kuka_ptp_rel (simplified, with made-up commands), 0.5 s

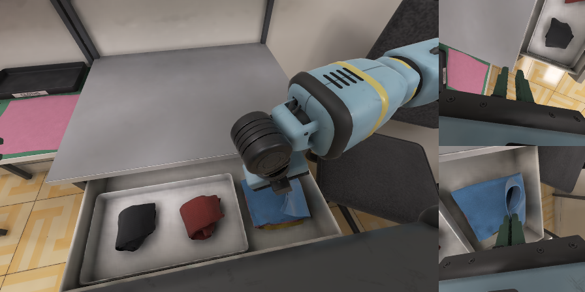R joints 132 30 -109 130 89 -100 100, 368 -191 118, 0 -45 -89, -1 -89 45, 3. L joints 134 74 -72 133 96 -92 -27, 433 299 298, 34 -10 -94, -94 -7 -33, 15. Torso joints 270. Base. Head -10 55. Camera 226 -13 518, 56 -10 -82, -18 -98 0

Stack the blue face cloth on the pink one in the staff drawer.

R: PTP_REL {A1 -0.54, A2 -8.69, A3 -4.09, A4 -5.27, A5 0.83, A6 1.80, A7 3.19}
R: GRIP(0.0)
L: PTP_REL {A1 -0.36, A2 0.11, A3 -0.21, A4 0.14, A5 -0.32, A6 0.31, A7 -0.02}
SET_torso({t1 2.4})
